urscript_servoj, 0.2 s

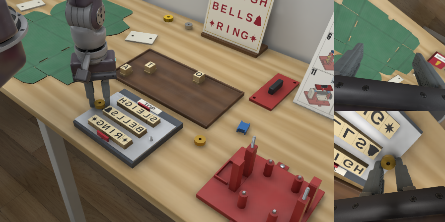R joints 2 49 40 102 -1 -11 -27, 321 -199 835, 0 0 -100, -43 90 1, 25. L joints 1 20 36 87 0 37 -1, 459 198 1052, 0 0 -100, 0 100 0, 94. Torso joints 838. Base. Camera -277 -563 1396, 71 23 -66, 30 -95 -1
servoj([0.0404, 0.8582, 0.7021, 1.7804, -0.0187, -0.1968, -0.4648]) # right
rq_move(188) # right
servoj([0.0246, 0.3531, 0.6201, 1.5175, -0.0012, 0.6511, -0.0238]) # left
rq_move(0) # left
set_torso([0.838])
set_base([0.000, 0.000, 0.0000])

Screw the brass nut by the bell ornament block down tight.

servoj([0.0373, 0.8554, 0.7063, 1.7808, 0.0160, -0.2021, -0.4346]) # right
rq_move(147) # right
set_base([0.000, 0.000, 0.0003])
